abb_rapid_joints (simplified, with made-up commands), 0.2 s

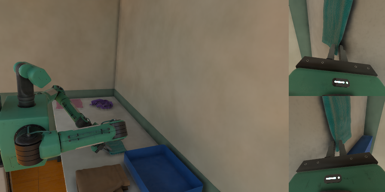R joints 92 -5 -121 105 -142 84 37, 529 107 25, 76 1 -65, 65 0 76, 14. L joints 74 70 -108 131 9 -59 2, 532 309 25, 76 -1 -65, -65 0 -76, 14. Torso joints 589. Base. Camera 137 -1111 889, 43 84 -32, 90 -42 11
T_ROB_R: MoveAbsJ [92.4,-5.3,-121.4,105.4,-142.2,84.4,37.0], v10, fine, tool0;
T_ROB_R: g_MoveTo 14.1;
T_ROB_L: MoveAbsJ [73.8,69.8,-107.7,130.6,8.6,-58.8,1.6], v10, fine, tool0;
T_ROB_L: g_MoveTo 14.1;
Set_torso [588.7];
Set_base [0.0,0.0,0.0];

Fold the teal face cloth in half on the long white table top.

T_ROB_R: MoveAbsJ [92.6,-5.0,-121.4,105.6,-142.2,84.2,37.0], v10, fine, tool0;
T_ROB_R: g_MoveTo 24.2;
T_ROB_L: MoveAbsJ [74.0,69.7,-107.6,130.6,9.0,-58.9,1.5], v20, fine, tool0;
T_ROB_L: g_MoveTo 24.2;
Set_base [0.0,0.1,0.0];
